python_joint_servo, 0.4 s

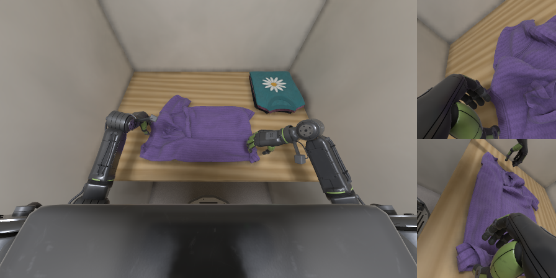R joints 1 36 -5 115 68 -86 -51, 353 -221 81, 0 -1 -100, 27 96 0, 43, tips 15 18 124, 21 76 125, 4 76 126, -13 76 122, -28 79 109. L joints 9 27 -7 108 15 -77 23, 484 302 70, 1 0 -100, -99 -17 -1, 43, tips 14 -18 124, 21 -76 125, 4 -76 125, -13 -77 121, -28 -78 109. Torso joints 475. Base. Head 0 60. Camera 89 0 646, 50 0 -87, 0 -100 0
right.servo_j([0.025, 0.631, -0.079, 2.016, 1.184, -1.505, -0.892])
right.gripper.move(0.043)
right.move_thumb(0.015, 0.018, 0.124)
right.move_index(0.021, 0.076, 0.125)
right.move_middle(0.004, 0.076, 0.126)
right.move_ring(-0.013, 0.076, 0.122)
right.move_little(-0.028, 0.079, 0.109)
left.servo_j([0.155, 0.464, -0.113, 1.877, 0.256, -1.341, 0.400])
left.gripper.move(0.043)
left.move_thumb(0.014, -0.018, 0.124)
left.move_index(0.021, -0.076, 0.125)
left.move_middle(0.004, -0.076, 0.125)
left.move_ring(-0.013, -0.077, 0.121)
left.move_little(-0.028, -0.078, 0.109)
torso.move(0.475)
base.move(0.000, 0.000, 0.000)
head.move(-0.001, 1.046)

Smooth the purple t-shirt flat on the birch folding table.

right.servo_j([0.026, 0.641, -0.095, 2.014, 1.211, -1.519, -0.940])
right.gripper.move(0.053)
right.move_thumb(0.015, 0.012, 0.124)
right.move_index(0.021, 0.081, 0.125)
right.move_middle(0.004, 0.081, 0.126)
right.move_ring(-0.013, 0.082, 0.122)
right.move_little(-0.028, 0.084, 0.109)
left.servo_j([0.151, 0.452, -0.124, 1.852, 0.241, -1.312, 0.402])
left.gripper.move(0.044)
left.move_thumb(0.015, -0.018, 0.124)
left.move_index(0.021, -0.075, 0.125)
left.move_ring(-0.013, -0.076, 0.121)
head.move(-0.003, 1.045)
